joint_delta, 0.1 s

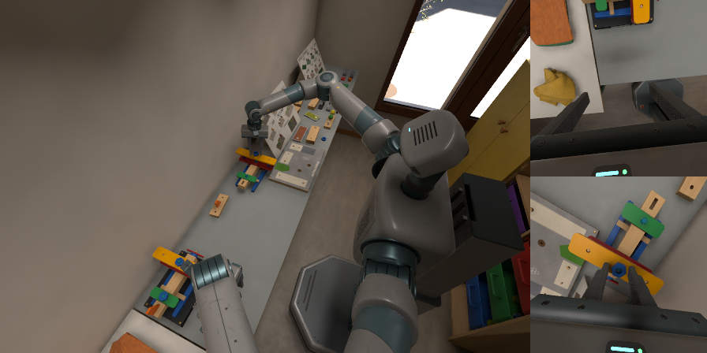R joints 100 46 -113 87 -82 75 110, 665 -351 143, 0 0 -100, 95 32 0, 41. L joints -20 120 22 128 113 -73 45, 430 393 298, 0 0 -100, 0 -100 0, 128. Torso joints 687. Base. Camera 273 511 1052, 24 -60 -76, -93 -36 0

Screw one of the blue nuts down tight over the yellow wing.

R493503514501492509127500 B500500500
